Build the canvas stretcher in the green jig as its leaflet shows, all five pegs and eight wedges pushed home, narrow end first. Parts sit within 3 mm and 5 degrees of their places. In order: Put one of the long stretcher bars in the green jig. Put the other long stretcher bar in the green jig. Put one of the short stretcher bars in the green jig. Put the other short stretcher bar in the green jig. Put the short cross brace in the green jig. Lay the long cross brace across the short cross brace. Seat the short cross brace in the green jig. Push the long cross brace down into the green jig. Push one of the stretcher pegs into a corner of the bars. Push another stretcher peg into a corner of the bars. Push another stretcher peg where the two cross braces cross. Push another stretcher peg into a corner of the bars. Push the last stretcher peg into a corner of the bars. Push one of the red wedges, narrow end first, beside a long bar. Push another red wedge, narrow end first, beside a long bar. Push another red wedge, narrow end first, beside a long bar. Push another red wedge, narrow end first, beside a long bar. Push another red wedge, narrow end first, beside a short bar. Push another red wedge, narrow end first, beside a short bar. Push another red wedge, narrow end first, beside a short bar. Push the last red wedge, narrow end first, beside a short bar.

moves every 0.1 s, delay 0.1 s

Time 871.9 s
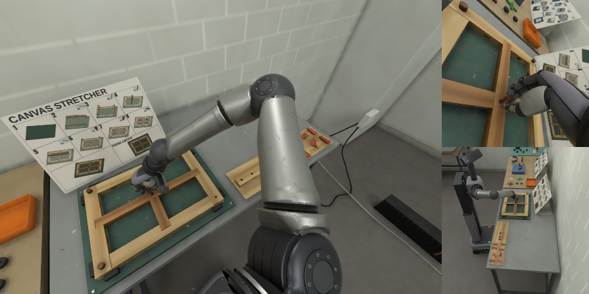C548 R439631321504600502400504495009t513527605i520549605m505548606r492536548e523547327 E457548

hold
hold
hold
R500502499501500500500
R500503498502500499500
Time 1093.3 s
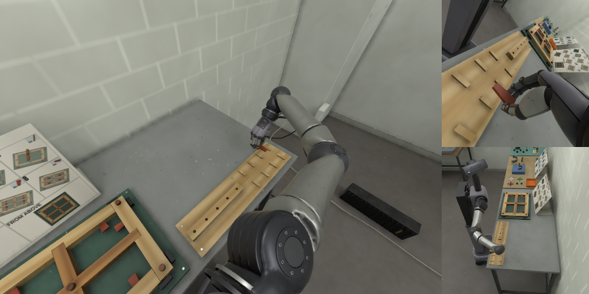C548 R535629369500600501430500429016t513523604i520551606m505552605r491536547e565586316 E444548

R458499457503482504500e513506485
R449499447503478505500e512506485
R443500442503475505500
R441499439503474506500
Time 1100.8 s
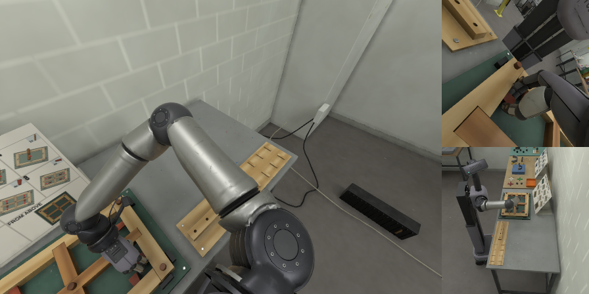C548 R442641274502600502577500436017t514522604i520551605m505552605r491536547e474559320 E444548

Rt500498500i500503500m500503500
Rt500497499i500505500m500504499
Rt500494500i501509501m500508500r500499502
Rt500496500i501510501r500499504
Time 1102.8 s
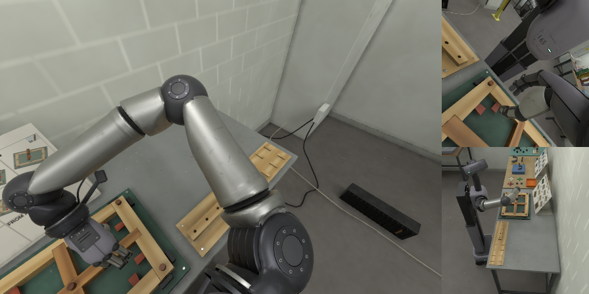C548 R442609273502600502577500436031t513518605i520561605m505561605r491534556e482544320 E444548

R500497499
hold
hold
hold
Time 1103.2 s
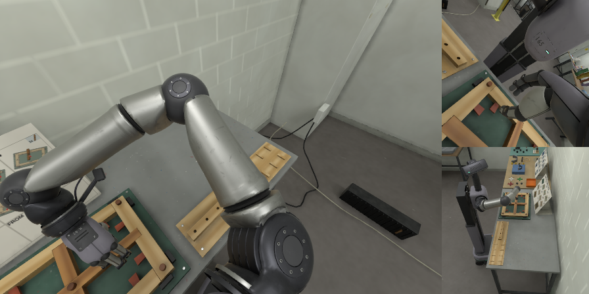C548 R442608274502600502577499436031t513518605i520561605m505561605r491534556e482544320 E444548

hold
hold
hold
hold
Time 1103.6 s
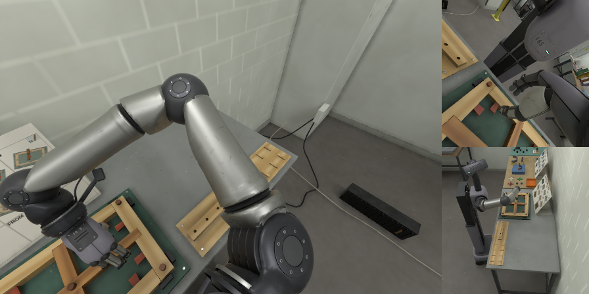C548 R442608273502600502577499436031t513518605i520561605m505561605r491534556e482544320 E444548

hold
hold
hold
hold
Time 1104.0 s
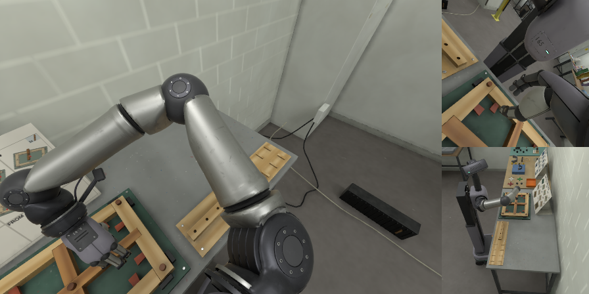C548 R442608273502600502577499436031t513518605i520561605m505561605r491534556e482544320 E444548

done
